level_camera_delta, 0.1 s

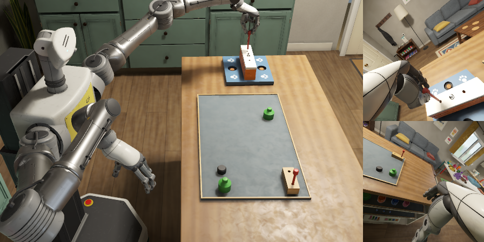R -161 856 777, 0 100 0, 91 0 -41, 104, tips 9 -10 133, 25 112 135, 7 113 135, -11 113 131. L 316 845 1718, 3 100 1, -99 3 -14, 9, tips 16 -36 134, 26 -62 135, 7 -60 135, -11 -47 60. Base. Camera 1052, -1 63 77, 100 2 0

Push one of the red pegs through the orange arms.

Rt500500500i500500500r500500500 L500501499500500500491t499492498i499505498m500503499r500501500 B500500500
